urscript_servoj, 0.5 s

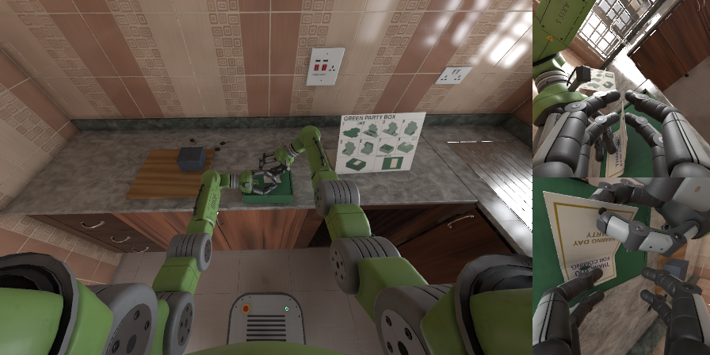R joints -3 40 29 19 74 -105 -57, 665 -4 986, 0 66 -75, 0 75 66, 52, tips 19 -32 146, 18 36 146, -18 36 146, -18 -34 146. L joints 2 4 45 33 114 -104 -22, 567 -29 1012, 9 -98 -16, -68 6 -73, 5, tips 18 12 146, 18 -9 146, -18 -10 146, -18 11 146. Torso joints 792. Base. Head 0 52. Camera 110 0 1631, 61 0 -79, 0 -100 0
servoj([-0.0472, 0.6971, 0.5092, 0.3305, 1.2976, -1.8244, -0.9879]) # right
rq_move(150) # right
set_thumb([0.019, -0.032, 0.146]) # right
set_index([0.018, 0.036, 0.146]) # right
set_middle([-0.018, 0.036, 0.146]) # right
set_ring([-0.018, -0.034, 0.146]) # right
servoj([0.0434, 0.0784, 0.7819, 0.5824, 1.9899, -1.8162, -0.3877]) # left
rq_move(244) # left
set_thumb([0.018, 0.012, 0.146]) # left
set_index([0.018, -0.009, 0.146]) # left
set_middle([-0.018, -0.010, 0.146]) # left
set_ring([-0.018, 0.011, 0.146]) # left
set_torso([0.792])
set_base([0.000, 0.000, 0.0000])
set_head([0.0008, 0.9065])

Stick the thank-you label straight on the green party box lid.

servoj([-0.0460, 0.7074, 0.4831, 0.3265, 1.2994, -1.8078, -1.0076]) # right
rq_move(127) # right
set_thumb([0.018, -0.043, 0.147]) # right
set_index([0.018, 0.035, 0.147]) # right
set_ring([-0.018, -0.041, 0.147]) # right
servoj([0.0426, -0.0677, 0.8753, 0.6795, 1.9932, -1.8265, -0.3377]) # left
rq_move(225) # left
set_thumb([0.018, 0.015, 0.147]) # left
set_index([0.018, -0.015, 0.147]) # left
set_middle([-0.018, -0.016, 0.147]) # left
set_ring([-0.018, 0.018, 0.147]) # left
set_head([0.0026, 0.9065])
